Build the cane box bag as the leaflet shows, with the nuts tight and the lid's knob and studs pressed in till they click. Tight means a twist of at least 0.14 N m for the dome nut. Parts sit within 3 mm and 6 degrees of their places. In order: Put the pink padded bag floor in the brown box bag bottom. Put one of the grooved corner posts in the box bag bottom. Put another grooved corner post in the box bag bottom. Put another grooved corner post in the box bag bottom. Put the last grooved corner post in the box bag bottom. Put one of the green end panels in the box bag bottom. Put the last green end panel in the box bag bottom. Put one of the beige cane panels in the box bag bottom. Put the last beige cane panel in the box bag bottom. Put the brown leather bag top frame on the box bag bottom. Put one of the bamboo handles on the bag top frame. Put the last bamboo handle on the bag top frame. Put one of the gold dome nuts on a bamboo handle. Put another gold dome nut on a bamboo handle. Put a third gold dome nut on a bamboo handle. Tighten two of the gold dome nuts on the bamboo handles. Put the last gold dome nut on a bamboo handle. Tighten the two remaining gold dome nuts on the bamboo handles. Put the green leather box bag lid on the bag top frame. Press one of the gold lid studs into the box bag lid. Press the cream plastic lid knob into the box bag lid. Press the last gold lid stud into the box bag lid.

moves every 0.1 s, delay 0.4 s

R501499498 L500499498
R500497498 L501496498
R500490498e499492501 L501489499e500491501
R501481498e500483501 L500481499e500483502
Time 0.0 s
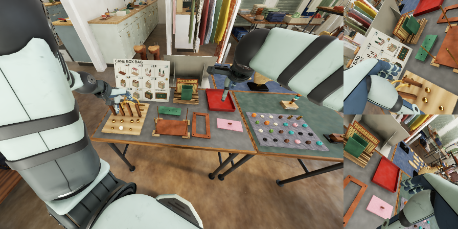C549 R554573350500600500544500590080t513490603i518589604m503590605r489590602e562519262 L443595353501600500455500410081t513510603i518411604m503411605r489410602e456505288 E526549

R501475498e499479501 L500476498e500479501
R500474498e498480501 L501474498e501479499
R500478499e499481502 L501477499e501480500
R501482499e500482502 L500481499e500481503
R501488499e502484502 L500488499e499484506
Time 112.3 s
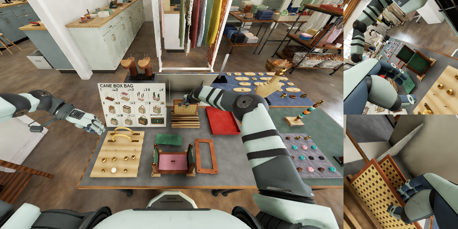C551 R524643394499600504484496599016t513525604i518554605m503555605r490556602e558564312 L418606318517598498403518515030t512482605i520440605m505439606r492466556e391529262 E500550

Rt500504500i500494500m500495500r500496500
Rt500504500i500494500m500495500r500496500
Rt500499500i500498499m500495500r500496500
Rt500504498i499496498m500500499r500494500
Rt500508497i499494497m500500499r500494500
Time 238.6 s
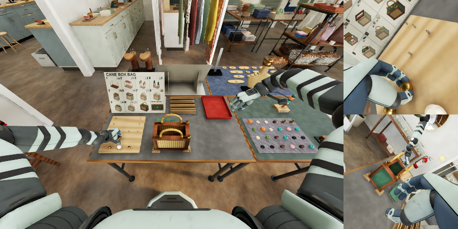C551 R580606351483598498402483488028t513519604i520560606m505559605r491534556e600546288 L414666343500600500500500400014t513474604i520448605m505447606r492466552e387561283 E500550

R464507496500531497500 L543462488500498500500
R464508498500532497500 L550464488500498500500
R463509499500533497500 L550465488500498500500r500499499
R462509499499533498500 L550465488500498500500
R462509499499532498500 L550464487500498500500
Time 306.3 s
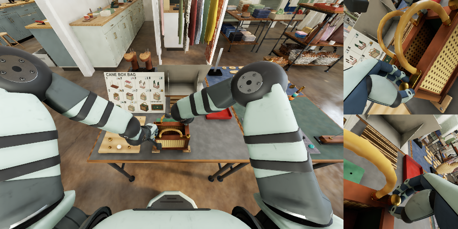C551 R520633350500600500547500588014t511525604i521555606m505550604r491536547e541534301 L475633327500600500477500403015t516474604i520447605m504445606r491464547e435526295 E500550

R500499498500458500500t501502500i499496500m501503501r500498508 L502499498501457500500t497499501i500500499m501503500r500503509
R499498499501475500500t501505500i499494500m501502501 L501499499501474500500t498496501i501500500m501505500
R499499499500492500500i499494500m500501501 Li500499500m501505500
Rt500504500i500499499 Lt500494500m501500500
Rt500504500r500500501 L498500498t500496499i500501500m500502499
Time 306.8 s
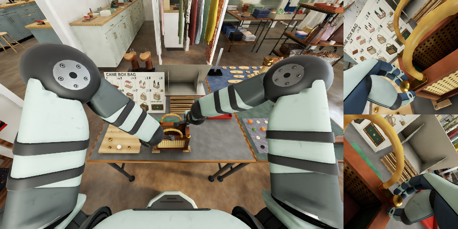C551 R520633350500600499489501599024t512521604i521559606m505557604r491535549e558531299 L475633327500600499536499407023t515478604i519443605m504442605r491464547e459525293 E500550

R500500498500501501500t500505499i500495499m500497499 L500500498500501500500t501489496i500505499m500505497r500499498
Rt501507498i499493499m500495499r500500498 Lr500500497
R500500499500501500500t501507497i499492498m500495498 L500499500500501500500m500506498
R500500499500504499500t501509497i499491498m500495499 L500499500500504500500t501490497i499505499m500507498r500500498
R500500499500517499500t500510497r500500498 L499499499500517500500t501487496i499506499r500500498
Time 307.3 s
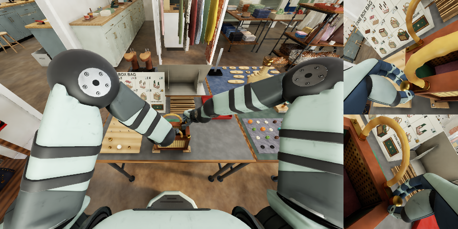C551 R520633350500600500467500595019t513526604i520556605m505560605r491534555e566532298 L476633327500600500556500417018t513474605i520442605m505445606r491467555e466526292 E500550

R500500499500530500500t501511497i499491498r500500498 L499499499500530500500t502486495m500507497r500500498
R499500499500535499500t501512496m500495498r500500498 L499499500500535500500t501485494i499507498m500508497r500500498e461496506
R499500500500536499500t503514496i498492498m499494498r500500498 L498499500500536500500t500485495i499508498r500500498
R500499500500536500500t504514495m499492497r500500498 L499500500500536499500t498484494i499509497r500499498
R500499500500533500500t506516495m499491497 L500499500500532500500t496482493i499511497r500499498
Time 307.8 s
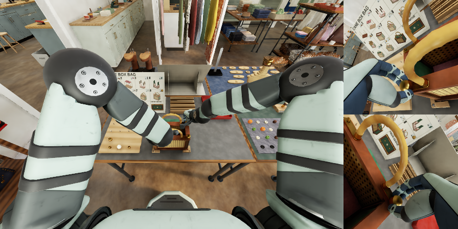C551 R520633350500600500479500598014t513528604i521553605m505556605r491534553e562531299 L475634327500600499545500411014t513472604i520444605m505447605r491466552e463525292 E500550

R501499500501520499500t508517494i498492497r500501498 L500499500500520500500t495479492i499512497m500506498r500499498
R503499499501507499500t504517494i498493497m500489496 L501499500t494478491i498512496
Rt502517493i498493497m500488495 Li498512496r500499499
Rt501518493m500487495r500501499 Lt493479491
Rt501519492r500501499
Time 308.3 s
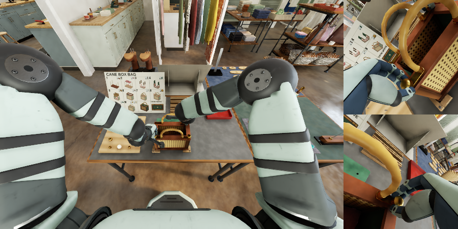C551 R520633350499600499543501590011t512530603i520549605m505557605r491534550e543534301 L476634327500600500482500402012t518472604i520444605m505450604r491466549e438525295 E500550

hold
R501499499t502520491i499492497m500487495r500501499 Lt491479491
hold
hold
hold
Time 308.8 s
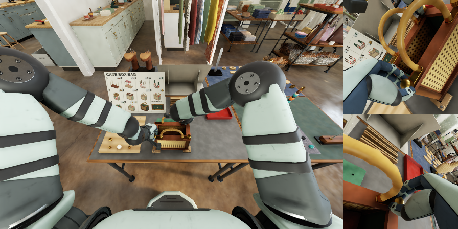C551 R520633350500600500549500587009t514530604i519548604m505556605r491536548e541534301 L475633327500600499476500403011t518471604i520444605m505451604r491464547e434526294 E500550

R501500499 Lt491479490
Rt501519492i498494498m499485494
Lt496479491i499514496
R501499499 Lt509484494i499511497m500506497
Rt501518493i499495498m500487495
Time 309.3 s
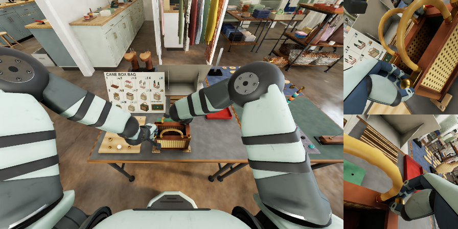C551 R519633350500600500549500587008t514531603i520547604m505557605r491537547e540534301 L475633327500600499476500403012t517471604i520444605m505450605r491464547e434526295 E500550

R503499499t500508497i500498499m500494498 Lt508496499i499505498m499506497r500500501
R504499499500499500500t500501500i500501500m500501500 L502500495500499500500t506509503i499499500m499498500r500501504
R505499499500498501500t500500499 L502500495500498500500t504520505i500494501m500491501r500502506
R504499499500497501500t500500499i500501500m500502500 L502500495499497501500t504523505i500493501m500490501r500502506
R504500499500486500500t500501499i500502500 L503501495498486501500t505526505i500493501r500501505
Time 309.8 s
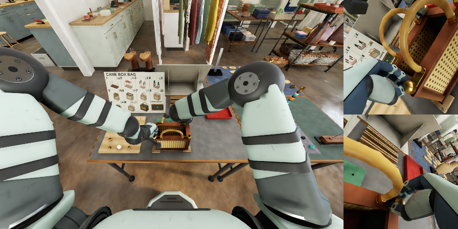C551 R519633350500600500549500587008t514530604i520546604m504556605r491537547e540534300 L475633328500600500476500403000t506457599i520449604m506451604r491464547e434526294 E500550

R504500499500472500500t500501499i500503500m500503500 L504502494498472500500t507526505
R504500498500464501500t500495500i500507500m500505500r500499501 L505500497500464500500i500499500m499500500
R504500498500458501500t499493500i500510500r500499504 L504499498500458501500t501500501m500501500
R502499499500454500500t498496501i499505501m501500500r500497508 L502499499500454501500
R500499499500466501500i499503501m501494500r500498507 L500499499501466500500t498491500i500503500m500504500
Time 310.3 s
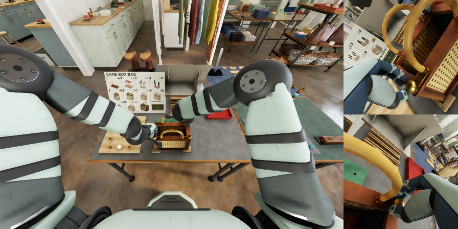C551 R521633350500600500540500592013t514527604i520549605m504558605r491537547e544533300 L475633327500600500486500401019t509474603i520443605m505442605r491467554e440525294 E500550

R499499499501485501500t499499501i500502501m501490500 Lt499490500i500507500m500505500
Rm500489500 Lt500491500m500505500
R496498499500500500500t501508498i500495499m500499499 Lt500495500m500505500
Rt502518495i499490497m499497497r500500498 Lt500500499i500501500m500505500
R500499498500501500500t503525491i498486496m499494495 L500500499500501501500t500492497i499503499m500503498r500500499
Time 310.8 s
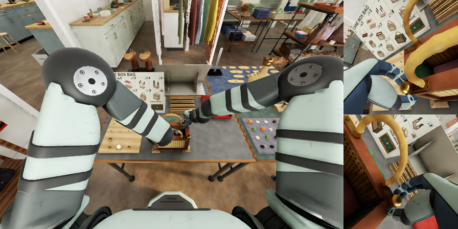C551 R520633350500600499471501596025t513521604i520557605m505560605r491534554e563531299 L475633327500600500554500416027t513482605i520442605m505442605r491466555e464526292 E500550

Rt501518494i499492498m500493497r500500497 Lt501482494i499507498m500505497r500500498
R500499500500501500500i499491497 L500499499500501500500t501481494i499508497m500506496r500500497
R500499500500512500500r500500498 L499499499500511500500
R499499500500526499500t501518493i499490497m499491497r500500498 L498499499500526500500t502484495r500500498
R499499500500534499500t501519493r500500498 L498499499500534499500r500500498e465495505
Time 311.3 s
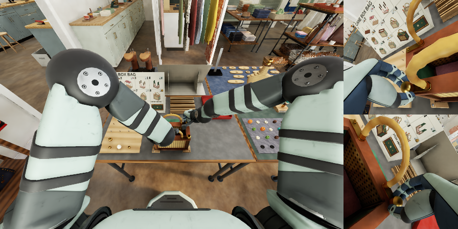C551 R520633350500600500468500595014t514527603i520554604m505555604r491534554e565531298 L476633327500600500555500417017t513477605i520447605m505448606r491466555e465526292 E500550

R499499500501536499500t503520492i498491498m499489496r500500498 L498499500500536499500i498510497r500500498
R500499500501536499500r500501498 L499500500500536500500
R500499500500536500500t507520492r500501498 L501500499500536500500t499483494i498512496m500503499r500500498
R501499500500526500500m500489495r500501498 L501500499500525500500t497481493i498514495m500503499r500499498
Rt511521492i499494498m500488495 L501499499500511500500t497479492i498515495m500504499r500499498
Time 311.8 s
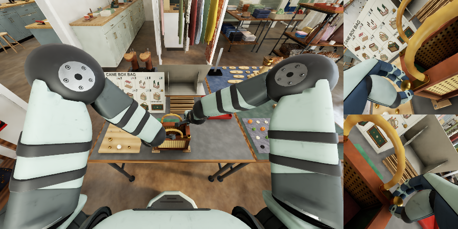C551 R520633350500600499500501600013t510528603i520551604m505555605r491534551e555530299 L475633327500600500526500403013t514473604i520446605m505449604r491466552e457524293 E500550

Lr500499498
Rt513521492r500501499 Lt496479492i499516495
R502499499500501500500 Lm500503499r500499499
Rt514521492 Lt495479491r500499499
Rt512519493i498495498m499489495 Lt497481493i499515495
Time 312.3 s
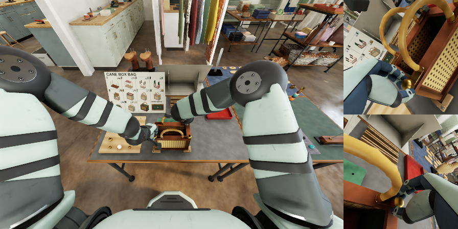C551 R521633350500600499548501588011t506528603i520549604m505556605r491535548e541534300 L476633327501600500477500403012t517473604i519445605m505452603r491466549e436525294 E500550

Rt506509498i499498499m500495498 Lt497491497i499507498m500501499
R503499499500499500500t492498500i500501500m501500500 L502500499500500500500t500501500i499500500m500499500r500501501
R503499499500498500500t492497500m500501500 L502500499500498500500i499499500
R503499498500497500500t492498499i501502500 L502500498500497501500t500501500m500499500
R503500498500486500500t496500499m500501500e515498501 L502499498500487501500i500499500m500499500
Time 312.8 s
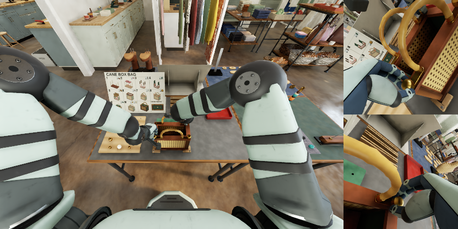C551 R520633350500600500548501587009t514530603i520548604m505556605r491536547e540534300 L475633327500600500476500403012t517473604i520445606m505452604r491464547e435525294 E500550

R503500498500472500500t497499499i500503500m500502500 L502499498500473500500t500501500i500498500m500498500
R503500498500464501500t498497500i500505501m500504500 L504499498500464500500t500504500i499495500m500495500
R502500498500458501500t499497500m500503500 L504499499501458500500i499497500m500495500
R501499498500454501500t506499501i499504501m500499500r500499504 L502499499501454500500t496500500i500503499m500496501r500501503
R500499498500466501500t507504501i499501500m500494500r500498509 L500499499500466501500t496495500i501507499m500497501r500501507
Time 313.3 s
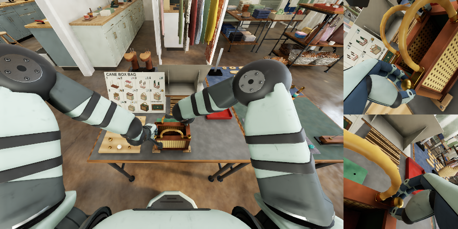C551 R521633350500600499539500592016t508525604i521550604m505557605r491536547e544533300 L476634327500600499486499401016t517475604i520443606m505450604r491465548e441525294 E500550

Ri499500500m500491500r500498508 L499499499500486501500m500498501
R497499499500497500500t502504500i499500500m500495500 Lt499495500i500505500r500500505
Rt501499500m500495500 Lt499496500i500504500
Rt501507498i500497499m500498498 L498499498500501500500t500495499i499502500m500502500
R499499499500501500500t502516495i499493498m500494497r500500498 Lt501488496i499505498m500505498r500500498
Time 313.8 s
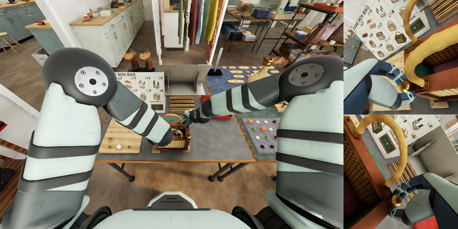C551 R520633350500600500470500595021t510523604i520556605m505558605r491535550e563531298 L475633327500600500554500416021t514477604i520443605m505444605r492466551e464526292 E500550

Rt503524491i499489497m499490495 L499500499500501500500t501481493i498509497m500509497
R499499499500501500500t503523491r500500497 L499500499500502500500t501480492i498511496m500509497
R499499499500512500500t504522491i499490497m499489495 L499499499500512500500t501480492i498512496m500510497r500500498e489499503
R498499499500526500500r500500498 L498499499500525499500t501484494i499509497m500507498r500500498
R496499499501534499500i498488496m500492497r500500498 L497500499500533499500t500485495r500500498
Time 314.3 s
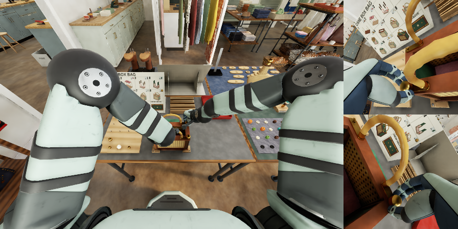C551 R520633350500600499468500595015t512526604i520555605m505554605r491534555e565531298 L475633327500600499556500417015t513473605i520446606m505444605r491466555e465526292 E500550

R497498500501536499500t507520492r500500498 L497500500500536500500r500500498
R498498501501537500500 L498500500500537500500t497483494i499510497r500500498
R498499501500536500500t512520492r500500498 L498500500500536500500t496481492i498511496m500507497r500500498
R496499500500525500500t511520492i497486495r500501498e477511504 L498500500500525500500t494479491m500509497r500499498
R497499500500511499500i497485495m500499500e491507503 Lm499510495r500499498
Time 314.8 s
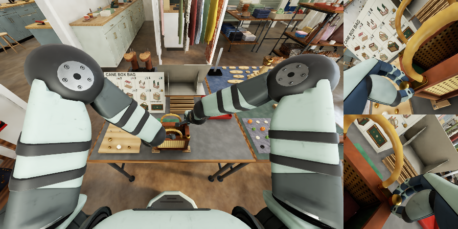C551 R520633350500600499500501600010t508529603i521554605m504551604r491534552e554531299 L475633327500600499526499403013t516472604i520446605m505446604r492466552e457524293 E500550

R498500500500503500500 L498500500500502500500t494482492m499510496r500499498
Rt513517493i496484495r500501499 Lt493482492
hold
R497500499t514516493r500501499 Lt492482492i500509497r500499499
Rt513514495i498486495m500497499r500501499
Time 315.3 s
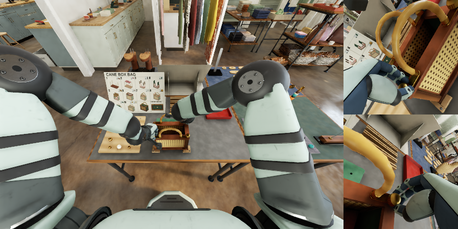C551 R521633350500600500548500588002t506534602i521553605m504545602r491534549e541534301 L476633327500600500476500403009t518469603i519449604m505446605r491466549e436525295 E500550

R498499499500500500500t513513495i499487495 L497501499
Lt491483492
R497500500t505514494i499488496
Lt490482492
hold
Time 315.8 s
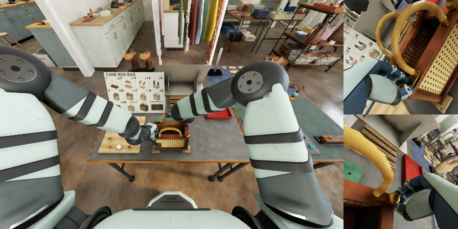C551 R521633350500600500549500587002t508535602i519554606m504545602r491536547e540534301 L475633327500600500476500403008t518468603i519449604m504446605r491464547e434525295 E500550

Rt505511496i498491497m500499500 Lt495491497i500504499m500505498
R494501500499499500500t505500500i499497499m501505502r500499503 Lt501500500i500499500m500500501
Rt504488503i500504500m501512503r500498506 Lm500499500
R494501500t505484503i500506500m501514502r500499505 Lt500500499i500499500
Rt506483502i501507500r500499505 Lt499500499i500498500m500499499
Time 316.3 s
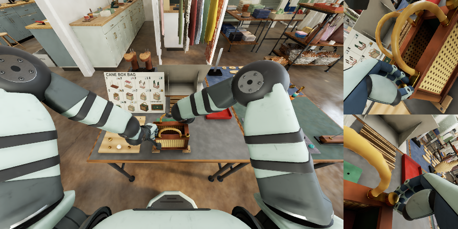C551 R521633350500600501549499587000t508536602i520552605m504544602r491536547e541534301 L475633327500600500476500403009t518469604i519449604m504446604r491464547e434525295 E500550

Rt507488501i500505500r500499504 Lt497501500m500499500
Rt502496500i500502500 Lt495505500i500495500m500495500
Rt500501500 Lt492508500i500494500r500501504
Ri500499500 Lt491509500i500493500m501497500r500502505
Rt499502500 Lt493506500i500497500m501500500r500502506
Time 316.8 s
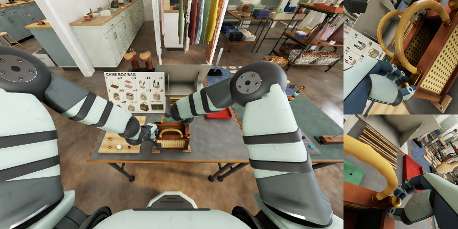C551 R520633351500600500549500587026t512520605i520558605m506558605r491534553e540534301 L476633327500600500476500403013t522471603i520447605m504445604r491464547e435525294 E500550

Rt499501500 Lt497502501i500500501r500501505
R501499498 Lt500500501
L502499498r500500502
R501500498 Li500501500m500500501
hold
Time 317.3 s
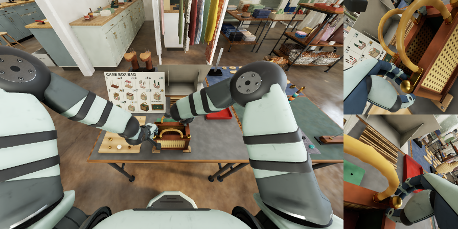C551 R520633350500600500549500587027t513519605i520559605m506559605r491533556e541534301 L475633327500600500476500403028t512481604i520440605m505441605r492466552e435525294 E500550

hold
R501499499
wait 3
R500500499500484500500t500501500m500499500 L500500498500484500500t500499500
R499500499500468501500 L500499498500468500500
R503499498500461501500 L503498498500462500500
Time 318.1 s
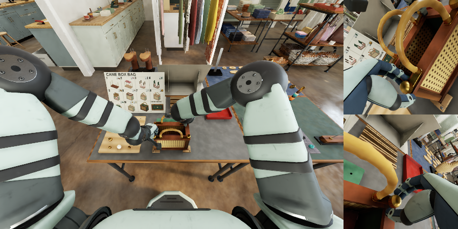C551 R521633350500600500549500587027t513519605i520559605m506559605r491533556e541534301 L476633327500600500476500403027t512481605i520441606m505441606r492466555e435525294 E500550

R503500497499456501500 L503498499500456500500
R501499498500454501500 L501499499501453501500t500498500i500502500m500502500
R500499500501469501500 L500500499501468501500t500494500i500506500m500506500
R499499500
Lt500494500i500506500m500501500
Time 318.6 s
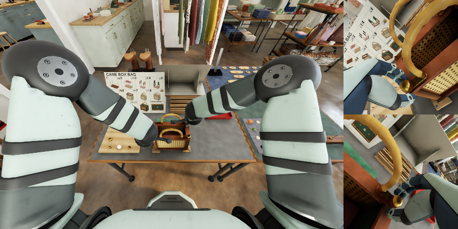C551 R520633350500600499503501600026t513520605i520559605m506558605r491533556e551531300 L475633327500600499522499402026t512480605i520441606m505441606r492466555e453524293 E500550

R497499498 L498500498500501499500t500498500i500502500m500502499
Lt501493498i499504499m500505498
R501499499500501500500 L500499498500501500500t501484494i499508497m499509496r500500498
Lt502477490i498513495m499512495
R499499499500503500500 L499499498500503500500m499512495r500500497
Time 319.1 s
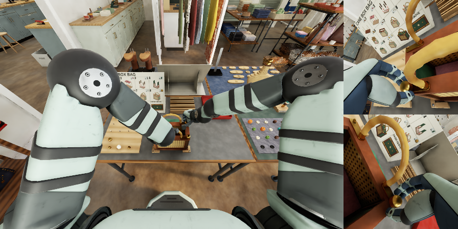C551 R520633350500600500468500595026t513520605i520559605m506558605r491533556e565531298 L475633327500600500556500417017t513475605i520446606m505444606r492466555e466526292 E500550

R499499498500514500500 L499499499500515500500t501484494i498511496m500510496
R498499499500528499500 L499499499500528500500t500486495i498510497m500509497r500500498
R497499500500535499500 L498499499500534500500t500483494i498511497r500500498e465496505
R497499500500536499500 L497499500500536500500t498484494r500500498
R499499500500536500500 L498500500500536500500t496481493i498512496r500500498
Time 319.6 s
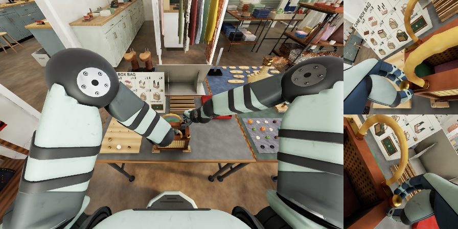C551 R520633350499600500473500596026t513520605i520559605m506558605r491533556e564531298 L475634326500600499551500414013t514472604i520446605m504446605r492466553e465526292 E500550

R499499500501534500500 L498500500500534500500t494479491i498514495m501508497r500499498
R499499499501522499500 L498499500500522500500t494477490m501508496r500499498
R499500499500508499500 Lt496478491m501507497
R502500499 L501499500500502500500r500499499
hold
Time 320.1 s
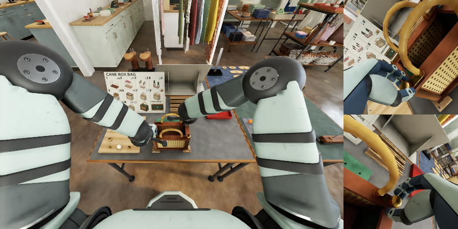C551 R520633350499600499536501593026t513520605i520559605m506558605r491533556e546532300 L475633327500600500489499401012t517473604i520447606m504449605r492466550e446524294 E500550

hold
Lt495478491m500506497r500499499
Lt497482493i498512496m500505498
Lt498493498i499505499m500502499
R501499499500499500500 L500499499500499500500t500501500i500499500m500499500r500501501
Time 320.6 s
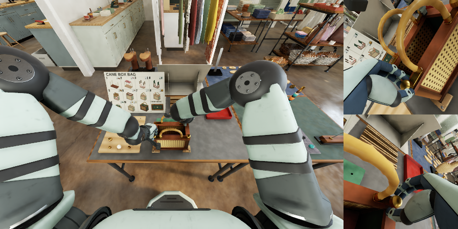C551 R520633350500600499548500587026t513520605i520559605m506558605r491533556e540534300 L475633327500600500476500403012t516472604i521446606m505450604r492465548e434525294 E500550

R501499499500498500500 L500499499500498500500r500501501
R501500499500496500500e507502503 L501500499500496500500i500499500m500499500
R501500499500484501500 L502500498500484500500t499500500i500499500m500499500
R501500498500470501500 L502499498500470500500t500502500i500498500m500497500
R503499497500462501500 L503499497500463501500t499505500i499495499m500494500r500500502
R503500497500457501500 L503499498500457501500t498506499i499497499r500501504
